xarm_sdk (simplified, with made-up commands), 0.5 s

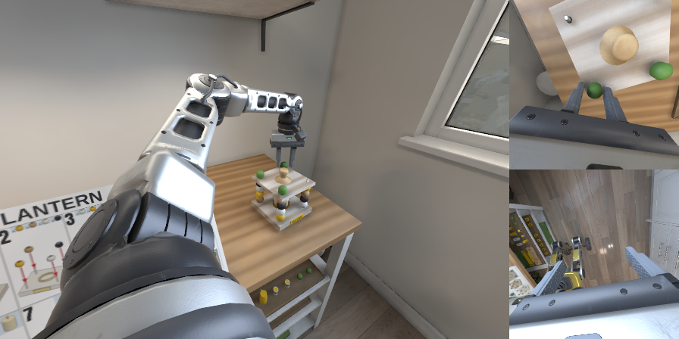R 305 -352 446, 0 0 -100, 0 -100 0, 110. L 460 552 153, 0 0 -100, -91 42 0, 36. Base. Head 62 30. Camera 83 80 466, 41 77 -50, 88 -47 0
right.set_servo_cartesian([304.8, -351.5, 446.0, 179.9, 0.0, 0.0])
right.set_gripper_position(850)
left.set_servo_cartesian([459.7, 551.7, 152.7, -179.8, 0.0, -114.7])
left.set_gripper_position(277)
base.move(0.0, 0.0, 0.0)
head.move(61.9, 29.7)

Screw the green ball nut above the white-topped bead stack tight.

right.set_servo_cartesian([305.0, -351.6, 446.0, 179.9, 0.0, 0.0])
left.set_servo_cartesian([459.0, 552.1, 152.6, -179.8, 0.0, -88.6])
head.move(61.8, 29.7)
